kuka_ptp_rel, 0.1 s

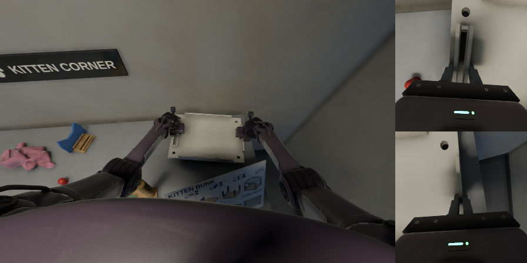R joints 31 8 -21 36 -20 -47 32, 610 -208 62, 26 1 -97, 2 -100 0, 8. L joints 27 3 -16 41 -9 -52 23, 602 178 62, 25 1 -97, 2 -100 0, 34. Torso joints 943. Base. Camera 129 6 879, 52 5 -85, 10 -100 0

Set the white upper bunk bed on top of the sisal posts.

R: PTP_REL {A1 -0.83, A2 0.47, A3 0.46, A4 2.43, A5 -0.83, A6 -1.45, A7 0.63}
R: GRIP(0.0)
L: PTP_REL {A1 -1.07, A2 0.38, A3 0.37, A4 2.90, A5 -0.48, A6 -1.78, A7 0.23}
L: GRIP(0.0)
